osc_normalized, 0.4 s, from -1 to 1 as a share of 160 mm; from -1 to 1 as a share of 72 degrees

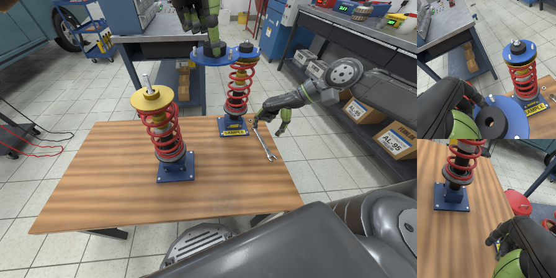R 344 -329 853, -13 14 -98, 75 66 -1, 39, tips 15 10 124, 15 84 126, 6 44 74, -10 40 66, -22 39 59. L 419 -158 1097, -6 -24 -97, -98 21 1, 29, tips 15 -16 124, 16 -74 125, 6 -45 62, -10 -43 56, -22 -42 51. Base. Camera 93 -30 1204, 60 -21 -77, -34 -94 0

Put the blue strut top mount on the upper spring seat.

[0.004, 0.000, -0.002, 0.000, 0.000, 0.000, 0.19, 0.000, 0.000, 0.000, 0.000, 0.000, 0.000, 0.000, 0.000, 0.000, 0.000, 0.000, 0.000, 0.000, 0.000, 0.000, 0.007, 0.004, -0.004, 0.000, 0.000, 0.000, 0.72, 0.000, 0.000, 0.000, 0.000, 0.000, 0.000, 0.000, 0.000, 0.000, 0.000, 0.000, 0.000, 0.000, 0.000, 0.000, -0.003, -0.006, 0.177]
